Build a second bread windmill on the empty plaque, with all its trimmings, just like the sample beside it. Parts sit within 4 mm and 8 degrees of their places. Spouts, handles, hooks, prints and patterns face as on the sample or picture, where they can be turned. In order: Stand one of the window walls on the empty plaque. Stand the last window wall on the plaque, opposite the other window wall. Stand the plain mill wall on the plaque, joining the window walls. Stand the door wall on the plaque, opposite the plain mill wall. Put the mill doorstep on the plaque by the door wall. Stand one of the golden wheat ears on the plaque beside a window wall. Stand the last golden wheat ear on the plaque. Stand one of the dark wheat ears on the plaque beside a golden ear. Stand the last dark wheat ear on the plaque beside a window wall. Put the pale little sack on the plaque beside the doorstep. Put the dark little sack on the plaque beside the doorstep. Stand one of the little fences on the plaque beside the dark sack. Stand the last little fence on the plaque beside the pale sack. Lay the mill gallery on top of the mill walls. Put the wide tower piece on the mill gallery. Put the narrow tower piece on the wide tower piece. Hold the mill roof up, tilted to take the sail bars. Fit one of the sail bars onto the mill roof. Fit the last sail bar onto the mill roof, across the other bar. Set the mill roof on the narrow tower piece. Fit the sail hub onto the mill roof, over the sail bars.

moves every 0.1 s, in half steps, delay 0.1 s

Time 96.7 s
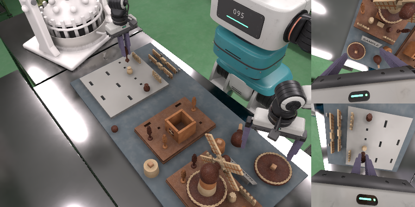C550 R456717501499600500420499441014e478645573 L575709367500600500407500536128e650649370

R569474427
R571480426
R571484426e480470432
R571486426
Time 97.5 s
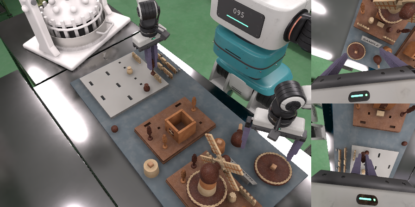C550 R488710468500600501419500441014e471635541 L575709367500600500407500536128e650648370

R573498424e509476404
R571502426
R571504426
R570508424
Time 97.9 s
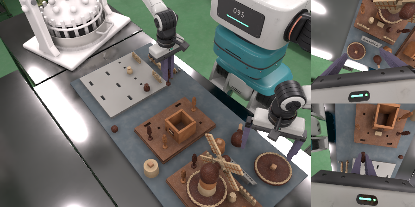C550 R504710452500600501419500441014e473631519 L575709367500600500407501536128e650648370

R570510424
R571514426
R571518426
R568528428e547512415
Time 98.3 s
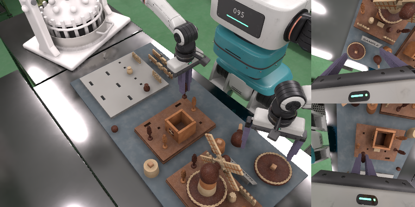C550 R519713435500600501419500441014e481633498 L575709367500600500407501536128e650648370

R564538433e550516423
R550552449
R532560465
R514552481
